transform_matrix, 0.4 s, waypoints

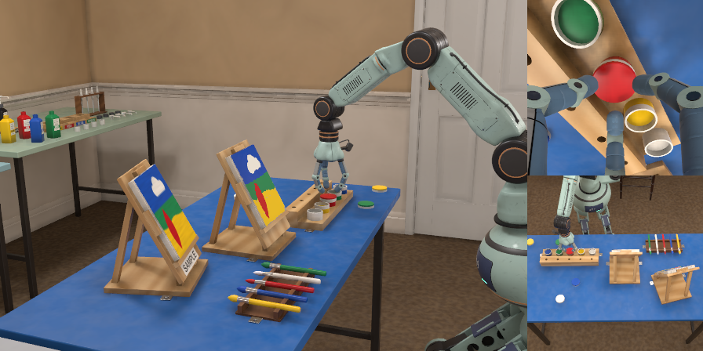R 459 -250 80, -1 0 -100, -26 96 0, 38, tips 0 -27 146, 24 14 146, -24 14 146. Base. Camera 427 1634 608, 12 -96 -25, -99 -12 -1
matrix: -0.964 -0.265 -0.005 0.459 -0.265 0.964 -0.004 -0.250 0.006 -0.003 -1.000 0.080; gripper: 0.038; thumb: 0.000 -0.027 0.146; index: 0.024 0.014 0.146; middle: -0.024 0.014 0.146
base: 0.000 0.000 0.000

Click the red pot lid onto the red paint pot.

matrix: -0.964 -0.264 -0.006 0.459 -0.264 0.964 -0.007 -0.250 0.008 -0.005 -1.000 0.080; gripper: 0.016; thumb: 0.000 -0.018 0.145; index: 0.016 0.009 0.146; middle: -0.016 0.009 0.146
